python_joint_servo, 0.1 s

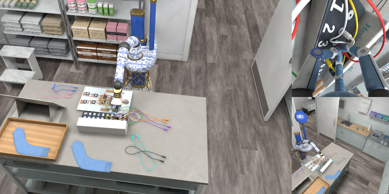R joints 9 55 7 68 -2 12 -4, 823 -51 81, 71 0 -71, 71 -2 71, 0, tips 0 -4 142, 9 2 145, -10 1 144. Torso joints 531. Base. Camera 2036 307 1796, -64 -6 -76, -11 99 1
arm.servo_j([0.151, 0.963, 0.117, 1.188, -0.037, 0.213, -0.075])
arm.gripper.move(0.000)
arm.move_thumb(0.000, -0.004, 0.142)
arm.move_index(0.009, 0.002, 0.145)
arm.move_middle(-0.010, 0.001, 0.144)
torso.move(0.531)
base.move(0.000, 0.000, 0.000)

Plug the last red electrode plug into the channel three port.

arm.servo_j([0.148, 0.980, 0.114, 1.182, -0.038, 0.206, -0.075])
arm.gripper.move(0.031)
arm.move_thumb(0.000, 0.015, 0.127)
arm.move_index(-0.025, -0.014, 0.115)
arm.move_middle(0.023, -0.014, 0.115)
